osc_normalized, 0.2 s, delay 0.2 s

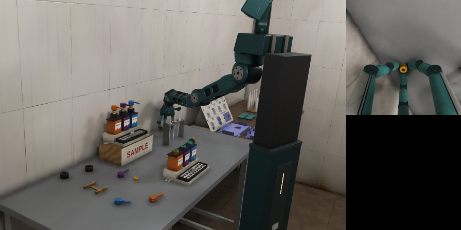R 709 -67 17, 9 3 -100, -83 55 -5, 27, tips 0 -21 152, 19 11 152, -19 11 152. Base. Camera -895 1267 702, 73 -63 -28, -64 -76 6

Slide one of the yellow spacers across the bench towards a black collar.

[0.000, 0.000, 0.000, 0.000, 0.000, 0.000, 0.75, 0.000, 0.019, 0.000, -0.021, -0.010, -0.001, 0.019, -0.010, 0.000, 0.000, 0.000, 0.000]
